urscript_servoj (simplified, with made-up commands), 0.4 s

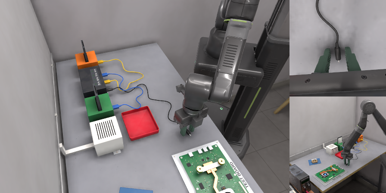R joints -86 52 95 0 33 -47, 155 460 13, 0 0 -100, -73 -68 0, 30. Torso joints 460. Base. Camera 181 957 684, 19 -67 -72, -96 -26 -1
servoj([-1.5043, 0.9056, 1.6539, 0.0028, 0.5822, -0.8201])
rq_move(186)
set_torso([0.460])
set_base([0.000, 0.000, 0.0000])

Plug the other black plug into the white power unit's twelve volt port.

servoj([-1.5042, 0.9067, 1.6546, 0.0022, 0.5815, -0.8195])
rq_move(255)
